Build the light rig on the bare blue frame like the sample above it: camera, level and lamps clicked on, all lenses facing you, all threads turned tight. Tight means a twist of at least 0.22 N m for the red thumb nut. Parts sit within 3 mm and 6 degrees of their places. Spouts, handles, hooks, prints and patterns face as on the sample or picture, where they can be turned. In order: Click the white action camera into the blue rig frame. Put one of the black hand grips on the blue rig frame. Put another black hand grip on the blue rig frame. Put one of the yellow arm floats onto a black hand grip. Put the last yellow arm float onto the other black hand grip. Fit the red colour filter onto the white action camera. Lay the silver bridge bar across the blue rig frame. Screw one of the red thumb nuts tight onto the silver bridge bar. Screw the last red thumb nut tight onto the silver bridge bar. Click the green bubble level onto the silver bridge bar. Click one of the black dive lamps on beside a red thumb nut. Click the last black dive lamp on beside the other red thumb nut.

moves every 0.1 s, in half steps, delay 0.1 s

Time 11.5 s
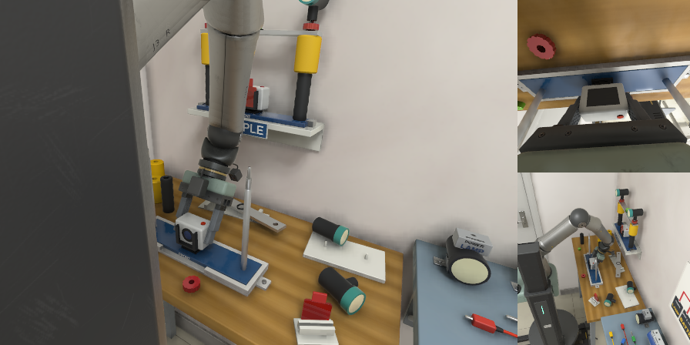C522 R470586366477587456588500452072e488467334

hold
hold
R500510500
R500518497
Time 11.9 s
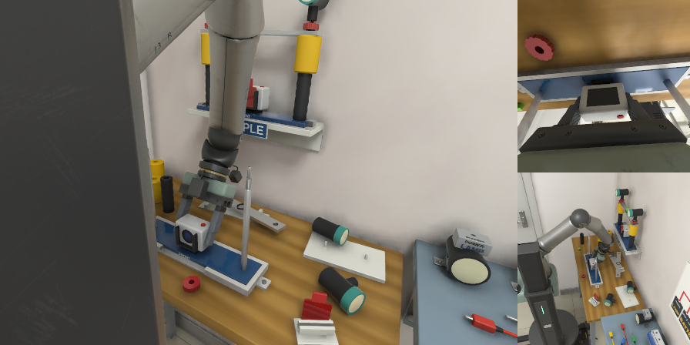C522 R470587366476587456588500452072e489467334

R500526497501500498500
R500532497
R500534497
hold
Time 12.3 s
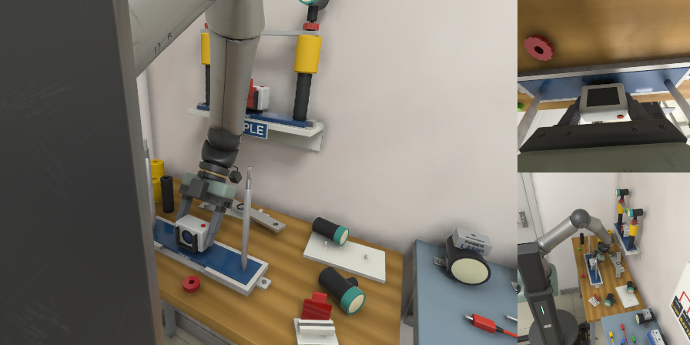C522 R470587366476587456588500452072e489468334

hold
R500524497
R500516500
R500506500
R500498500500500500500
R500496500
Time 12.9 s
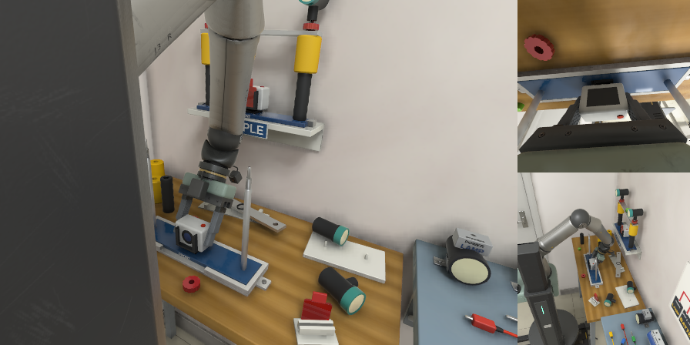C522 R470587366476587456588500452072e489467334

hold
hold
R500498500500500500516
hold
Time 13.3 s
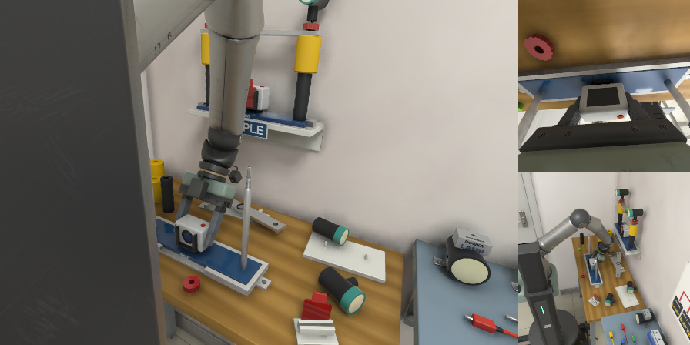C522 R470587366476587456588500452072e488467334

hold
hold
R500498500
R502486501
R502470504
